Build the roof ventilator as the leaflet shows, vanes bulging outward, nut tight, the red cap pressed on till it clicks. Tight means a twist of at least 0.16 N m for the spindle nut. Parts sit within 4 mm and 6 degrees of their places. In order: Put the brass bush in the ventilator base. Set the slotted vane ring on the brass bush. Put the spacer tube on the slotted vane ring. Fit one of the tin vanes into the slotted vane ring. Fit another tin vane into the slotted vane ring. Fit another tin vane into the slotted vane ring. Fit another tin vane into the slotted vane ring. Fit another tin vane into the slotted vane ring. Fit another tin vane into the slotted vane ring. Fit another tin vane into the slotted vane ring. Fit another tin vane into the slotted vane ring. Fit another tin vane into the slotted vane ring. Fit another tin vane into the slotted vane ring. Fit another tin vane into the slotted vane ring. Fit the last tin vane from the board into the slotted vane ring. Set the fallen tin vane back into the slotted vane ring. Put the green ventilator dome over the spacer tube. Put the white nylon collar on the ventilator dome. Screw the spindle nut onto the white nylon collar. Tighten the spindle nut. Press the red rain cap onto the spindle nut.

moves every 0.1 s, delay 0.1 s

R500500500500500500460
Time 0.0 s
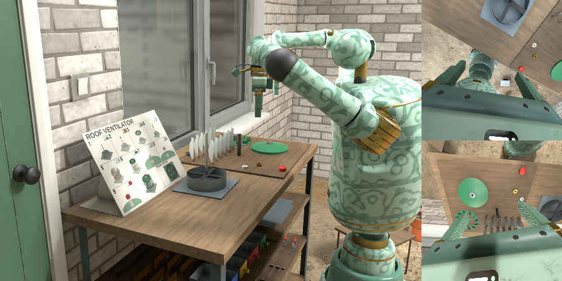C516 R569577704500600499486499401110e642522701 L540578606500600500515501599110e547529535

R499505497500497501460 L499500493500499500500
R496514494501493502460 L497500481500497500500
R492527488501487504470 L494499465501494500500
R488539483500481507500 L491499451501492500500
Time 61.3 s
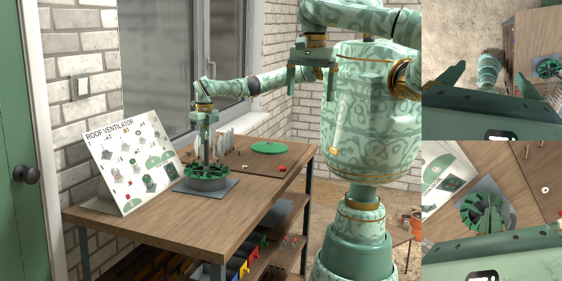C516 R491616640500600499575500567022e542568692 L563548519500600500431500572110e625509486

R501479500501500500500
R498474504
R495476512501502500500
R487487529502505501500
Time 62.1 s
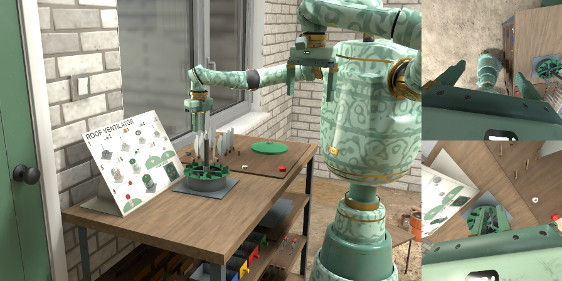C516 R484607656499600502580500560022e542562698 L563548519500600500431500572110e625509486

R478517558501506501500
R479516557499505500500
R480515553498505499500
R487513540498504499500
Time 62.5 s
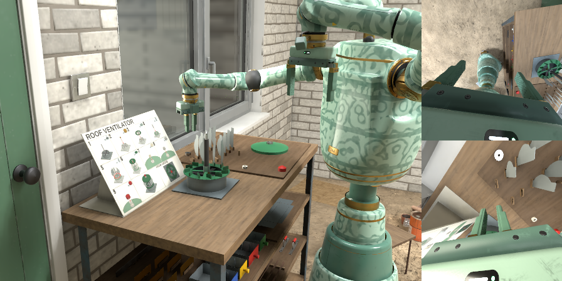C516 R474615683499600502585500553022e544563700 L563548519500600500431500572110e626509486

R494511525499502500500
R499506512
R500502505
hold
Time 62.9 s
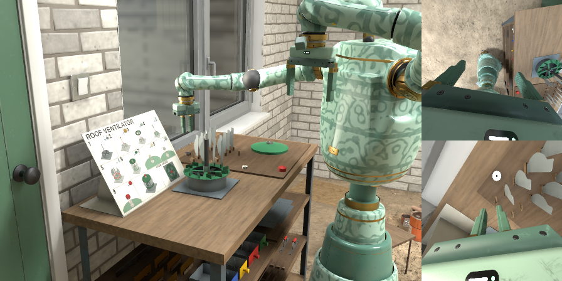C516 R471619693500600500586500550022e543563700 L563548519500600500431500572110e625509486

hold
hold
hold
R501499499
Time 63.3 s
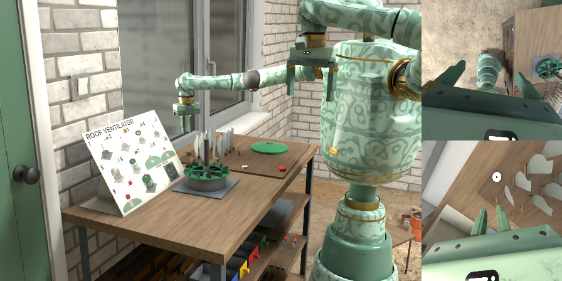C516 R471619693500600500586500551022e543563700 L563548519500600500431500572110e625509486

hold
hold
hold
R508501505
R516502509
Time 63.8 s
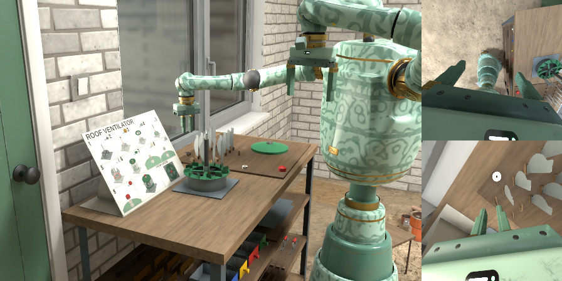C516 R471619693500600500586500551022e544563701 L563548519500600500431500572110e625509486

R522504513
R522506513
R517512510
R510518505
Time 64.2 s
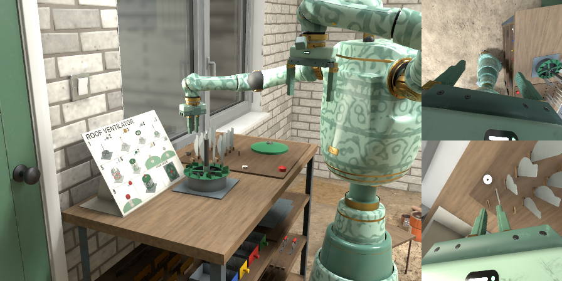C516 R479621698499600501586500550022e551565712 L563548519500600500431500572110e625509486

R504519502
R501516501
R501512500
R501508500500500500478
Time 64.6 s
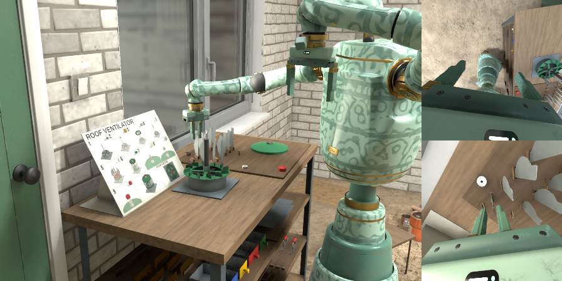C516 R481628699500600500586500551022e552568712 L563548519500600500431500572110e625509486

hold
hold
hold
R500499500
